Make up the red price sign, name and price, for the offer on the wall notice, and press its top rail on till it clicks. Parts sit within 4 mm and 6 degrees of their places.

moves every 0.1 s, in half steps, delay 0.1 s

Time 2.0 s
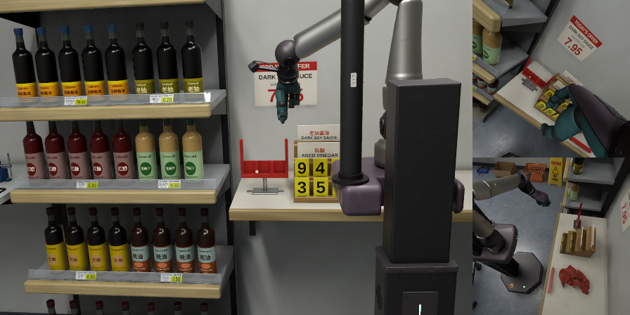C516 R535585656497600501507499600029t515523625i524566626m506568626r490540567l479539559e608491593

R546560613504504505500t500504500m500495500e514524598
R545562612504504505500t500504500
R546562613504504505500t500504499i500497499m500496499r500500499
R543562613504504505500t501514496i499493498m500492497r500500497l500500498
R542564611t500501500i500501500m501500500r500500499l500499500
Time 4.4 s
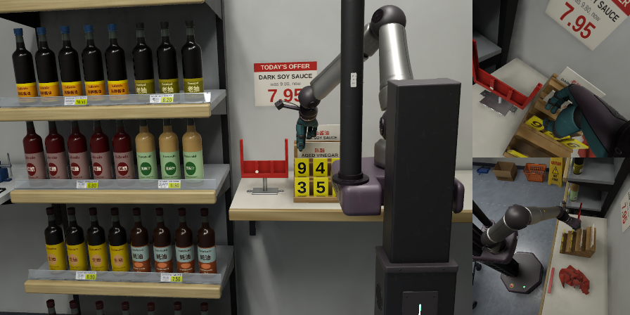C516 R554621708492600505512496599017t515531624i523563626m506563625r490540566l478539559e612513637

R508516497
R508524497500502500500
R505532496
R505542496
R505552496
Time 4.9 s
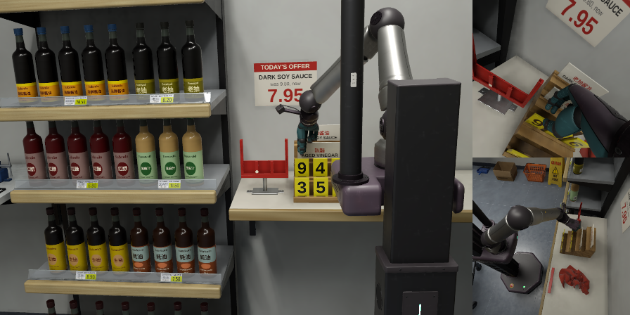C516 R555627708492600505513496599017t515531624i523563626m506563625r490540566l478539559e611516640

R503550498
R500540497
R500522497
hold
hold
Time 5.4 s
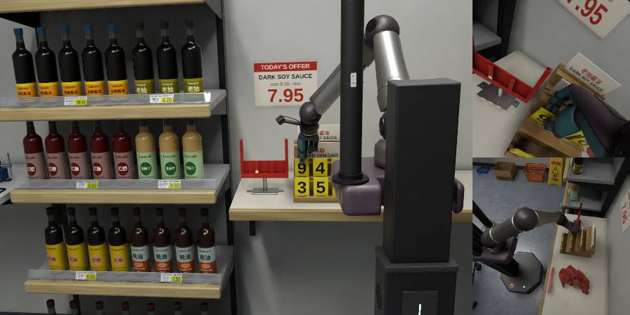C516 R555635708492600505513496599017t515531624i523563626m506563625r490540566l478539559e609520644

hold
Rt500505500i500494500m500495500
hold
Rt500505500i500494500m500495500
Rt500505500i500494500m500495500
Rt500504500i500494500m500495500
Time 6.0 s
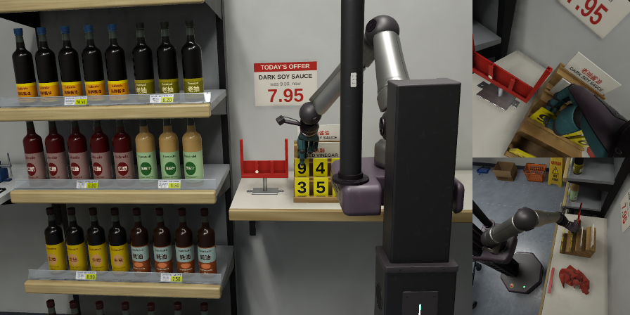C516 R555635708492600505513496599007t515536624i524557626m506558626r490540566l478539559e609520644

Rt500505500i500494500m500495500
Rt500502499i500497499m500499499
R502500499t502521491i497489495m500491495r500500499l500500499
Rt505539478i495480490m499483489r500500497l501500497
Rt508548466i493474485m498477484
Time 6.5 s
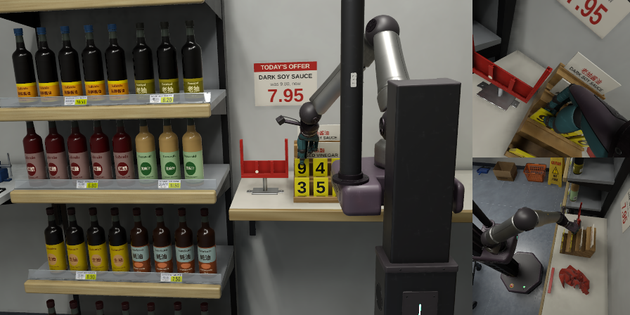C516 R555635708492600505513496599000t515539624i524553626m507554625r490540565l478539559e609520644

R503496498t508546468r500500497
R503482498i494473484r500500497l501501498
R501466494m498477485l501501498
R492448486i493473485r500500497l500500498e508472474
R481440475r500500497l500500498
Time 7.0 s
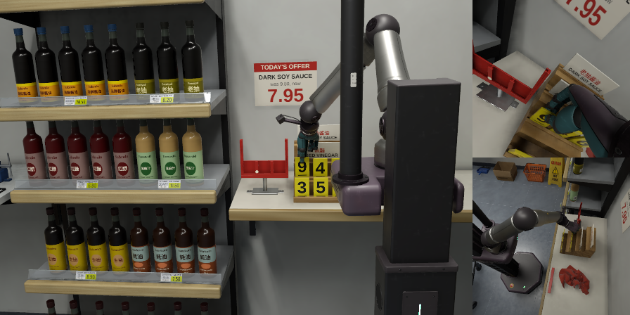C516 R555632708492600506513495599000t515540623i524553626m506554625r490540561l479540555e610517642

R458438474501500502500
R433442478r500501498l500501498
R408448495503500500500
R394454516
R391464538504498499500r500501499l500501499e445536534
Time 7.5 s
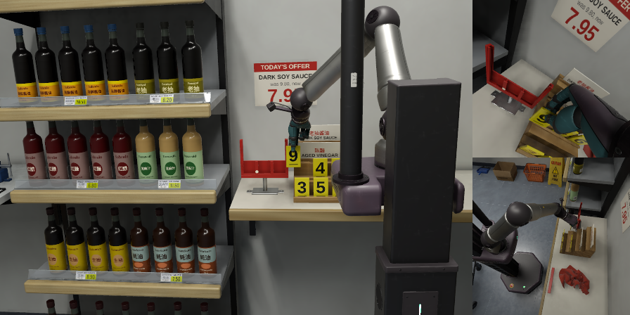C516 R543620705492599507513494599000t515541623i524553626m507554625r490541558l478541552e604514639

R396474554e444550542
R414484565e450556543
R434492568503500500500r499501499e453554538
R460500556e466544531
R480504540e479532521
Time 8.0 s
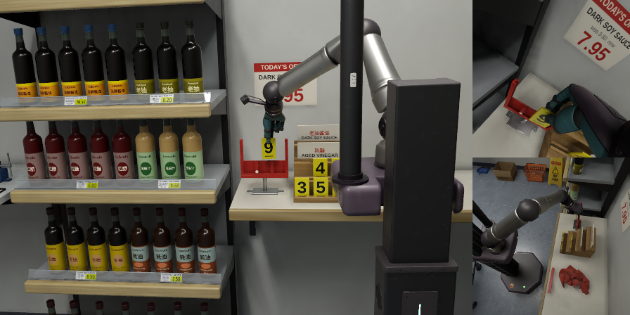C516 R523616717492599508512493599000t515541623i524553626m507554625r490542557l478542551e594525647

R494504525503500500500e490520513
hold
R501500504
hold
hold
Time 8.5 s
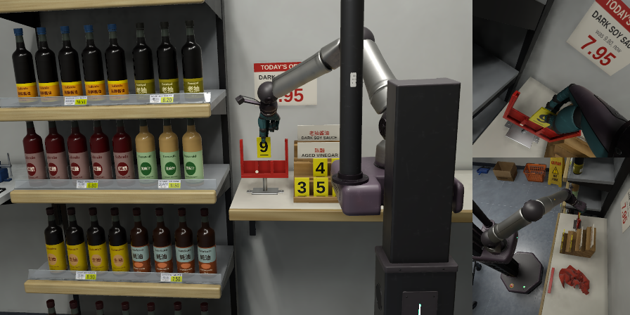C516 R521617722492599509512492599000t515541623i524553626m507554625r490542556l478542551e593527649

hold
hold
R503500498501504502500
R503500498503508500500
R503504498
R502508499
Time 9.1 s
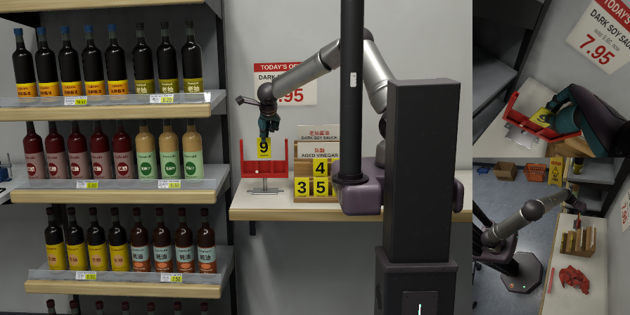C516 R521617722492599510515491598000t515541623i524553626m507554625r490542556l478542551e592527648

R504510499500502500500
R504510499
R503510498
R500510497
R500510497
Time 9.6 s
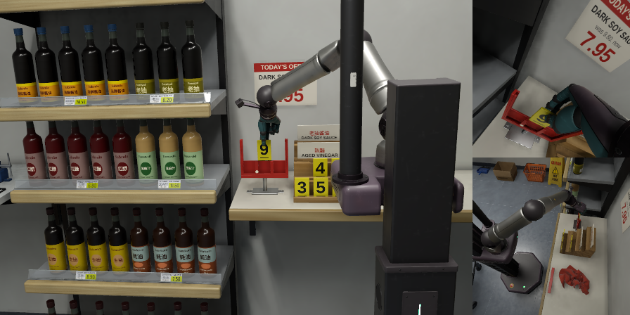C516 R521620722493599510516491598000t515541623i524553626m507554625r490542556l478542551e591528649

R502510499
hold
hold
hold
hold
R502512496t509545469i492472484r500501499
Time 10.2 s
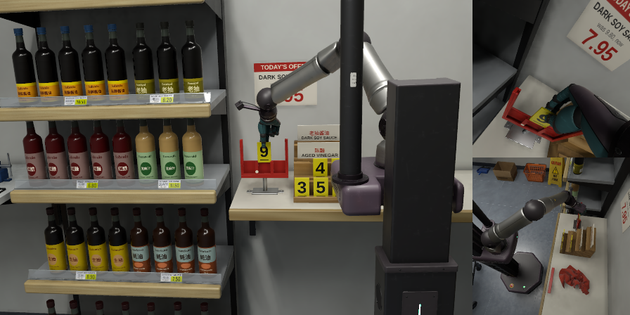C516 R521621722493599510516491598000t515541623i524553626m507554625r490542556l478542551e590529649

R502528496501500502500
R502548496
R502556496e488532517
R502550496
R502540496
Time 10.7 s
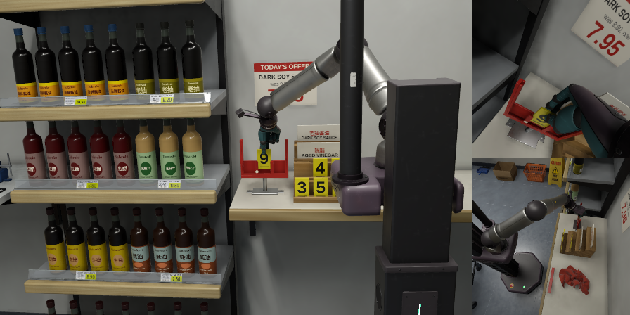C516 R521631722492599511516491598000t515540623i524553626m507554625r490543556l478542551e588534652

hold
R502510499
hold
hold
R503498498
hold
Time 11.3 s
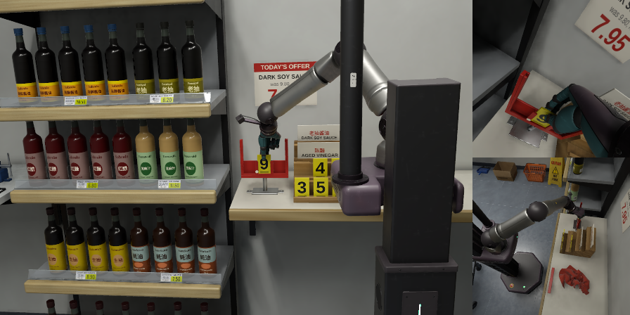C516 R521634722492599511516491598000t516540623i524553626m507554625r490543556l478542551e588535652

Rt504526488i496485493m499488493
Rt499500500i500499500m500499500
R502496499t500498500i500502500m500502500
R500494497t499496500i500504500m499504500
R502484499t500492500i500511500m500509500r500499502l500499501
R502466499t499491500i499511499m499508500r501497503l500500503
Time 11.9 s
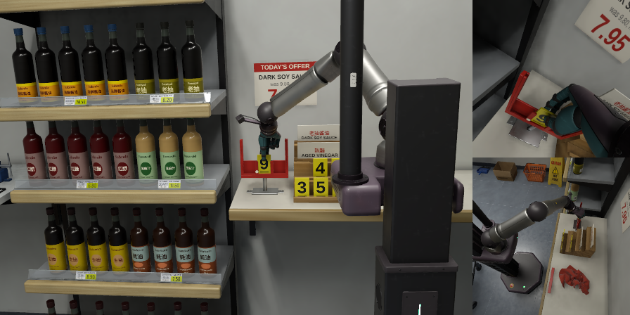C516 R521633722492599511516491598008t515535624i525558626m507559625r490542556l478542551e588535652

R505440496t500495500i498506499m499505500r500498506l500499504
R506414495m499501500r500499504l501497504
R516400491500500503500l501498505e536450475
R528402484i500499500r500500502
R549418472500498503500r500500502
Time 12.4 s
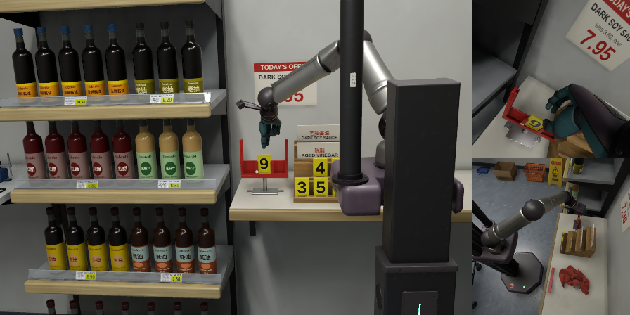C516 R523616721491599511516491598019t515530624i523564625m506563625r490540562l479539558e593526648

R573438460500498503500r500500502l500500502
R591464448498498504500r500500502
R608488440496498505500r500500502e576440445
R614510436498498507500r500500502e573448444
R619524435498498507500e566456445
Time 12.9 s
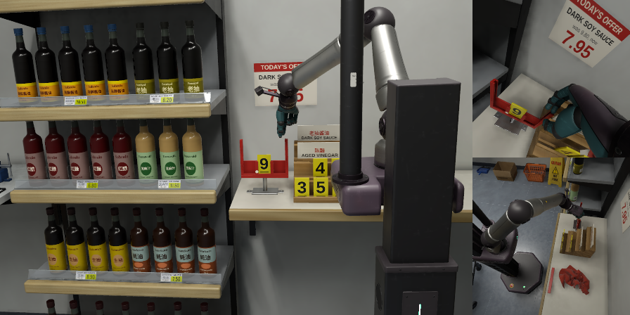C516 R539609712488599510515492599018t515530624i524563625m506563625r490540565l478539560e604514639

R616536434e556462448
R614544436496498505500
R613550437496498505500
R611556438498500507500
R610562439498500507500
